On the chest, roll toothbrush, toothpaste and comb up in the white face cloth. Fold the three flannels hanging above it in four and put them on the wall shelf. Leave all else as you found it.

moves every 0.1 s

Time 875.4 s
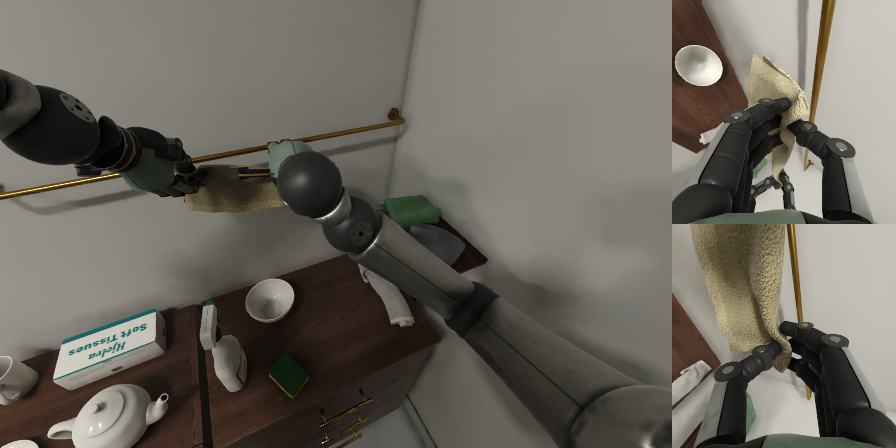C542 R480570370472540587493409540003t500489644i523505645m500510647r477502645e564607311 L436570363508569572489429570003t500512644i523498645m500492647r477498645e376516262 E492542

R519523505497502499500 L519524506498499502500
R518524505496502499500 L518524506499499502500
R517525504496502499500 L517524505499500502500e515500522
R517525504496502499500 L516525504498500502500e516500522
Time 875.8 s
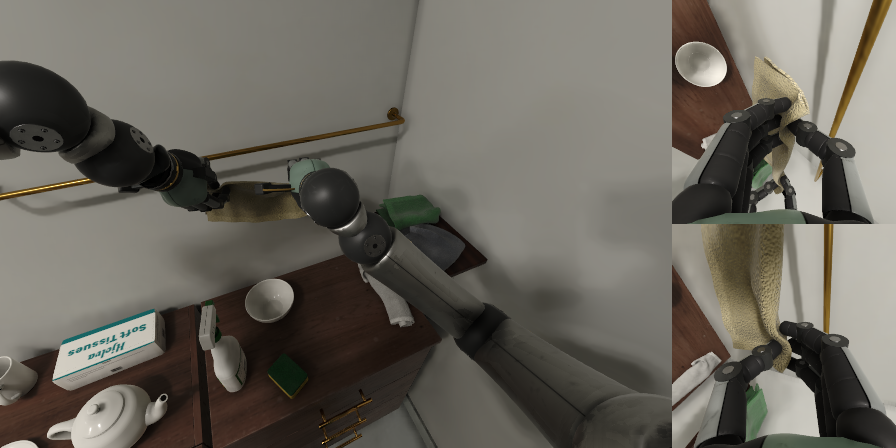C542 R488582373475546585493411546003t500489644i523505645m500510647r477502645e569613305 L444581366505572570490431572003t500512644i523498645m500491647r477498645e382515272 E492542

R517524503496503499500 L516525504498500501500e515503522
R516526503496503499500 L516526505498500501500
R515527503496503499500 L515526505
R514527503496502499500 L514526504499500501500
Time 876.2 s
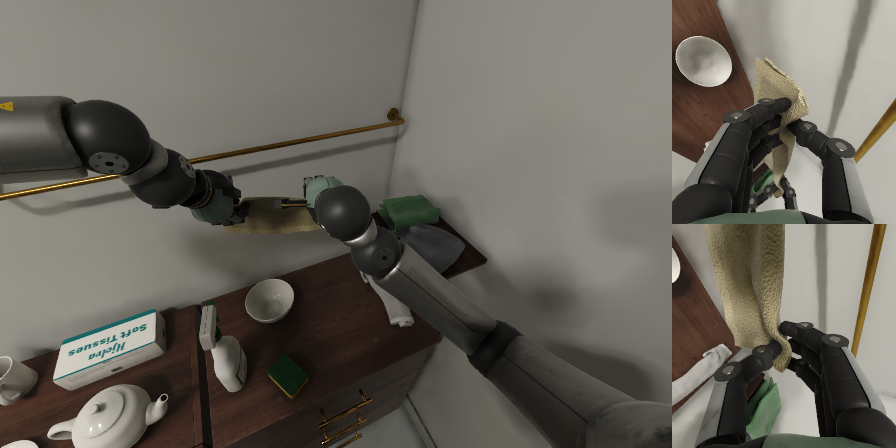C542 R494594375479552583493414551003t500489644i523505645m500510647r477502645e573618300 L450593369504574568491433574003t500512644i523498645m500491647r477498645e388518281 E492542

R512527502496502498500 L513527503498500500500
R512527501496503498500 L512526503498500500500
R511527501497504498500 L511527503499500500500
R510528501496503498500 L511528503499500500500e511513515
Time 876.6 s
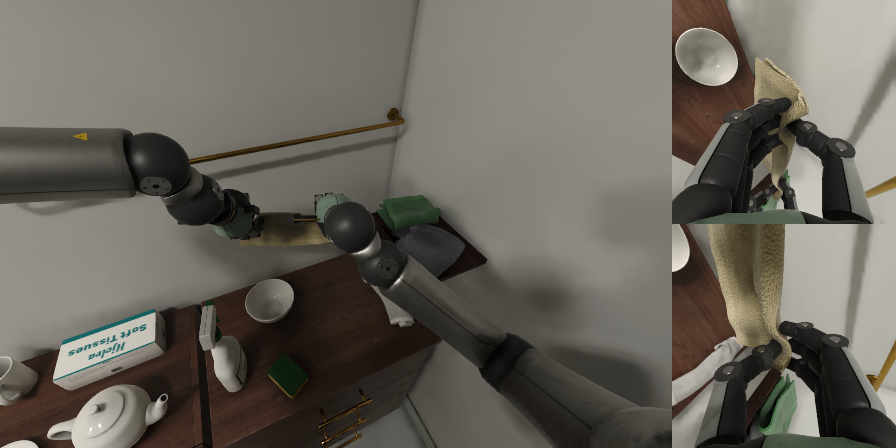C542 R500606376484557581493418557003t500489644i523504645m500510647r477502645e579620296 L456606371504575566491435575003t500512644i523498645m500491647r477498645e393523288 E492542

R509528501496503498500 L509529502499501499500e509514513
R507530499496504498500 L508529501499502498500
R506529499497504498500 L506529501499502498500
R504530499496504498500 L505530500498503498500
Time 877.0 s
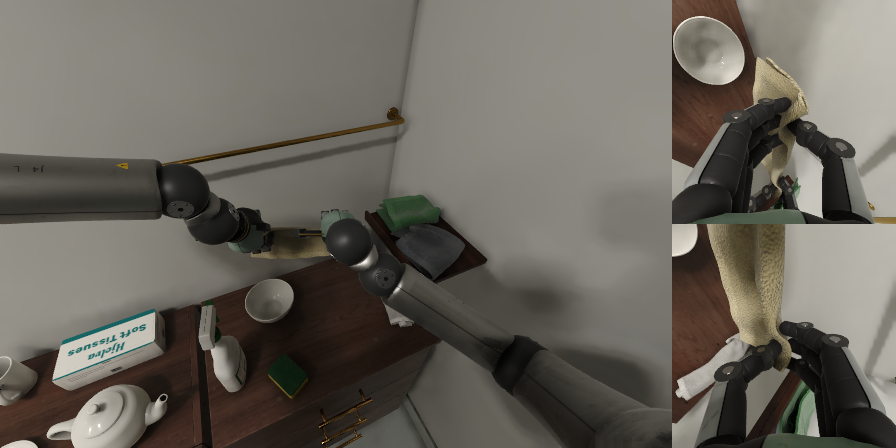C542 R503620376490562578494421561003t500489644i523504645m500510647r477502645e583620294 L459619372506577564492437577003t500512643i523498645m500491647r477498645e395530293 E492542

R504529499496505498500 L505530500498504498500
R504529498496505497500 L504530500499504498500
R504529498497504497500 L504530500499504498500e500519505
R505530498497505497500 L504529500498505497500e501518505
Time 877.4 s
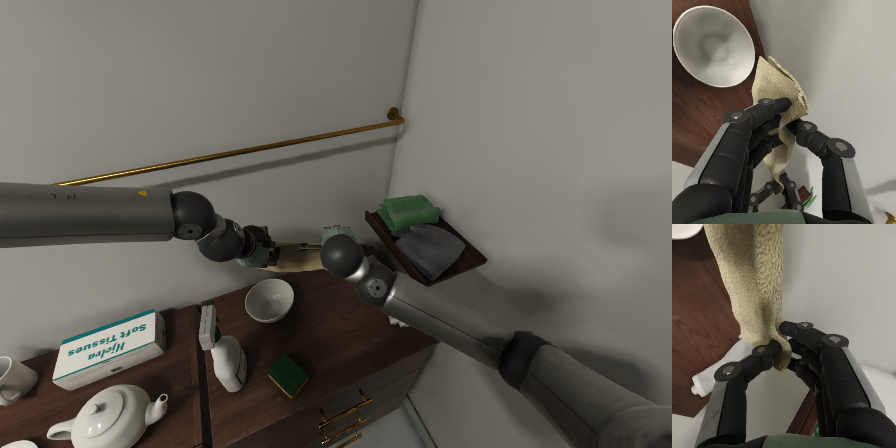C542 R505633376498566575495425566003t500489644i523504645m500510647r477502645e585618296 L461633373512578561494439579003t500512643i523498645m500491647r477498645e395538295 E492542

R506530498496505497500 L506529500498505497500e502518505
R505529498496504498500 L506529501498504497500
R507530497497504498500 L507530501497504498500
R510528497497504498500 L509528502497503498500
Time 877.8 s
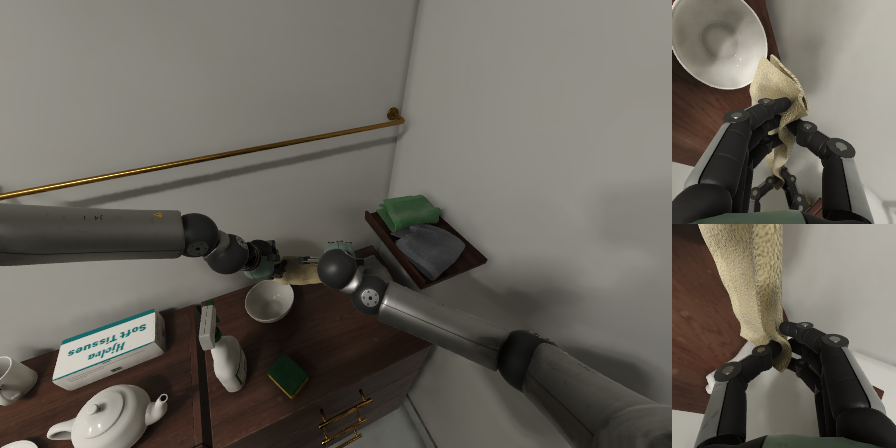C542 R508647376506570571497429570003t500489644i523504645m500510647r477502645e585618296 L464647374519580557497442582003t500512643i523498645m500491647r477498645e396546297 E492542

R515525498497503499500 L515526502496502499500
R519523497497502500500 L519523503495500500500
R525519497498501501500m500493498 L525518503494500503500
R528515497498501501500 L527514502494500505500t500494498
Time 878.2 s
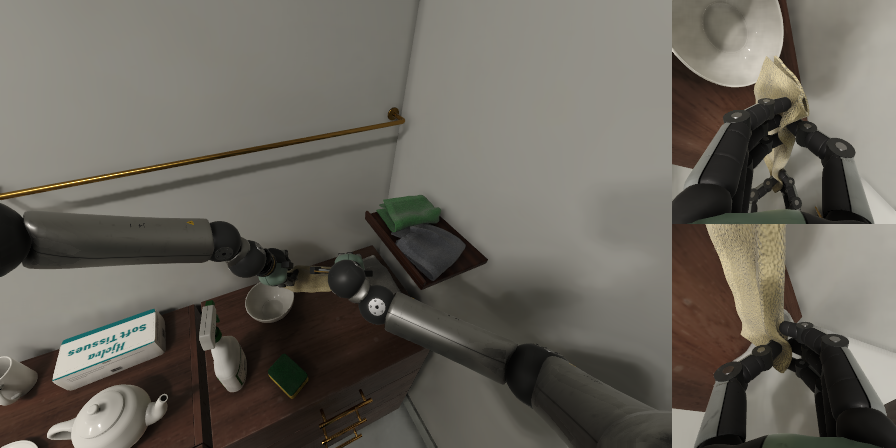C542 R516657375509573568500432573003t500489644i523504645m500510647r477502645e589622290 L472657375519584550499449586003t500512643i523498645m500491647r477498645e406553303 E492542

R529512497498501502500 L529511501494500506500
R527510497498501502500 L528509501494499506500e544503517
R523507497499501501500 L523506500494499506500e541502513
R517504498 L517503500496500505500r500502500
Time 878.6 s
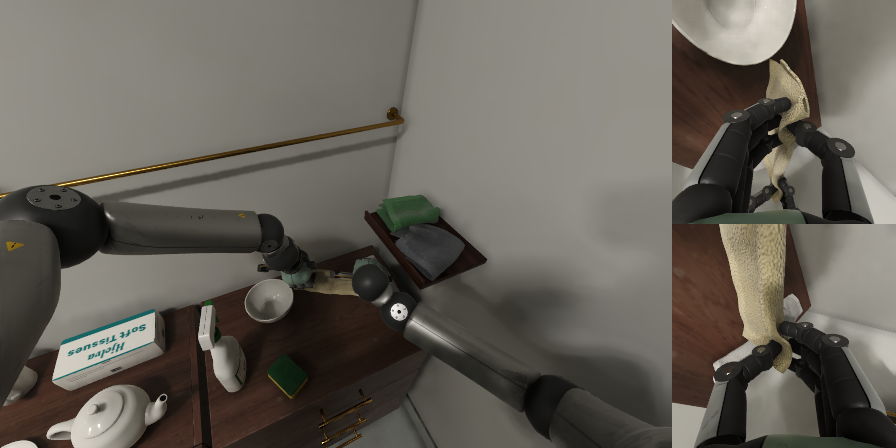C542 R527662374508575566502434575003t500489644i523504645m500510647r477502645e592626279 L483662375512590542502457590003t500511643i523498645m500491648r477498645e422555310 E492542

R509501499500500501500 L508501500498500502500
L501500499
hold
R498499498500500499500 Lt500494498i500502499m500509497
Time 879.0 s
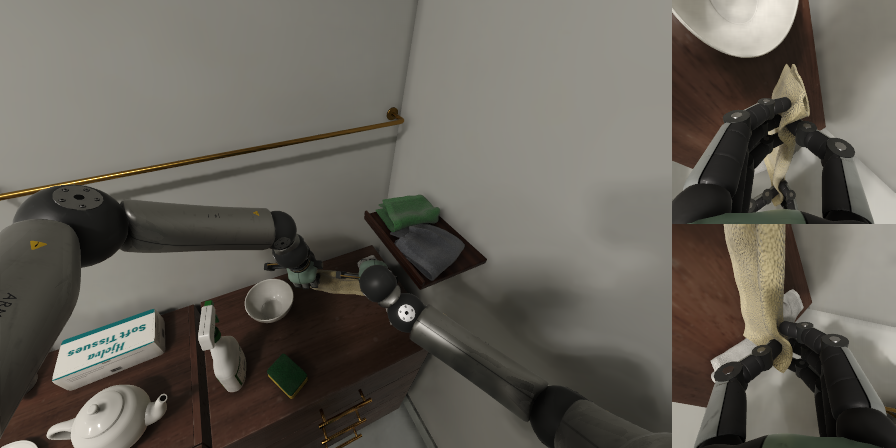C542 R529663374507575565503434575003t500489644i523504645m500510647r477502645e593627277 L485663376510591540503459591003t500511643i523498645m500491648r477499645e426555311 E492542

hold
hold
L500499499
R500499499 Lt500493497
